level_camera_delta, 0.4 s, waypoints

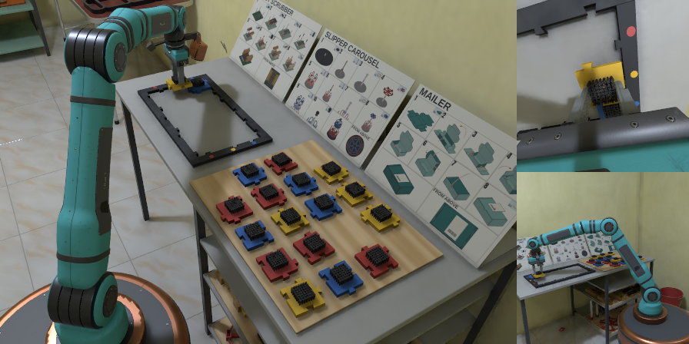R -277 826 1543, 0 100 0, -51 0 86, 41. Camera 893, 1 63 77, 100 -2 0

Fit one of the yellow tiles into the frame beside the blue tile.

R498520506500500500490
